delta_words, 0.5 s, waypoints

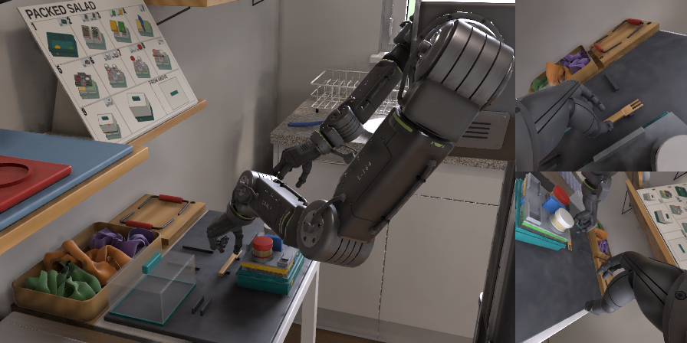R 79 538 1281, -30 93 20, -88 -20 -43, 50, tips 12 8 105, 20 70 106, 5 70 105, -9 34 56, -18 33 50. L -61 624 1103, 13 98 15, 94 -7 -33, 12, tips 13 -22 104, 13 -56 105, 5 -36 63, -8 -34 56, -18 -33 50. Base. Camera 684, 0 37 93, 100 -1 0

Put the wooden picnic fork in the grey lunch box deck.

R right 3 down 1 away 11 tipaway 1 tipleft 1 close 1t500500500i500500500m500499500r500500499l501500500 L left 1 down 1 tipaway 0 open 1t500500500i500500500m500500500r500501499l500500500 B500500500
